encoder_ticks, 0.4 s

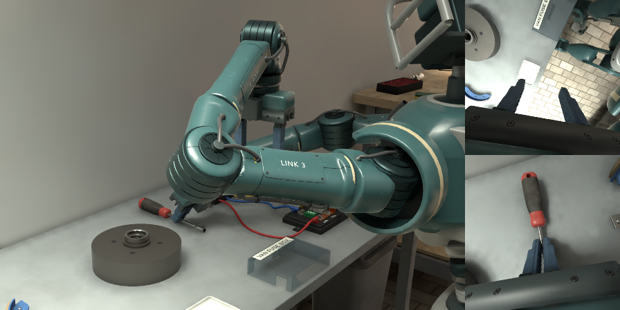R joints 81 -12 -105 39 -118 56 66, 662 66 17, 58 -1 -82, -1 -100 0, 6. L joints 112 64 -68 127 -54 115 -6, 280 249 310, 0 0 -100, -98 -19 0, 60. Torso joints 340. Base. Camera -337 1083 652, 60 -74 -31, -77 -64 2
2969,1913,855,2490,701,2688,2801,6,3323,2779,1272,3494,1431,3357,1981,60,340,0,0,2048

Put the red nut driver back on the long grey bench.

2965,1912,855,2484,704,2686,2796,0,3322,2778,1272,3493,1431,3357,1980,60,340,0,0,2048
